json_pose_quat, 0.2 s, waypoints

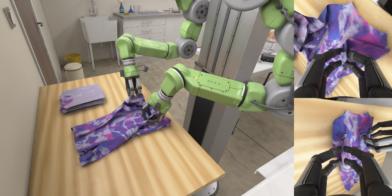R 276 -102 75, -2 45 -89, -6 89 45, 0, tips 19 -8 144, 18 8 144, -18 8 144, -18 -8 143. L 244 28 36, 28 -31 -91, -63 65 -42, 0, tips 18 10 144, 18 -7 143, -18 -8 144, -18 8 144. Base. Camera 437 542 518, -27 -78 -57, -95 32 1
{"right": {"position": [0.276, -0.102, 0.075], "rotation": [0.003, 0.032, -0.972, -0.233], "gripper": 0.000, "thumb": [0.019, -0.008, 0.144], "index": [0.018, 0.008, 0.144], "middle": [-0.018, 0.008, 0.144], "ring": [-0.018, -0.008, 0.143]}, "left": {"position": [0.244, 0.028, 0.036], "rotation": [0.071, -0.366, 0.905, -0.202], "gripper": 0.000, "thumb": [0.018, 0.010, 0.144], "index": [0.018, -0.007, 0.143], "middle": [-0.018, -0.008, 0.144], "ring": [-0.018, 0.008, 0.144]}, "base": [0.000, 0.000, 0.000]}

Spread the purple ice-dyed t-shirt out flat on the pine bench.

{"right": {"thumb": [0.018, 0.013, 0.132], "index": [0.018, -0.023, 0.124], "middle": [-0.018, -0.023, 0.124], "ring": [-0.018, 0.023, 0.124]}, "left": {"position": [0.242, 0.030, 0.031], "rotation": [0.067, -0.376, 0.910, -0.163], "thumb": [0.018, -0.013, 0.131], "index": [0.018, 0.023, 0.125], "middle": [-0.018, 0.024, 0.124], "ring": [-0.018, -0.024, 0.124]}}
